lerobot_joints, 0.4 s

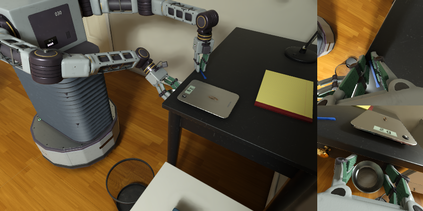R joints 88 3 -104 79 -148 70 -85, 710 130 705, 83 1 -56, 1 -100 -1, 77. L joints 93 32 -89 51 90 -93 154, 748 318 768, 0 0 -100, 70 71 0, 17. Torso joints 85. Camera 1074 -564 1335, -40 62 -67, 84 55 1
{"right_j1.pos": 87.9, "right_j2.pos": 2.7, "right_j3.pos": -104.4, "right_j4.pos": 78.9, "right_j5.pos": -148.4, "right_j6.pos": 70.1, "right_j7.pos": -84.6, "right_grip.pos": 69, "left_j1.pos": 93.1, "left_j2.pos": 32.1, "left_j3.pos": -88.9, "left_j4.pos": 51.0, "left_j5.pos": 90.3, "left_j6.pos": -93.4, "left_j7.pos": 154.1, "left_grip.pos": 15, "t1.pos": 85.4}

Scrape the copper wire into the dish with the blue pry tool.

{"right_j1.pos": 87.9, "right_j2.pos": 2.7, "right_j3.pos": -104.4, "right_j4.pos": 78.8, "right_j5.pos": -148.4, "right_j6.pos": 70.1, "right_j7.pos": -84.6, "right_grip.pos": 61, "left_j1.pos": 92.8, "left_j2.pos": 32.3, "left_j3.pos": -88.9, "left_j4.pos": 51.5, "left_j5.pos": 90.1, "left_j6.pos": -93.0, "left_j7.pos": 154.4, "left_grip.pos": 7, "t1.pos": 85.3}
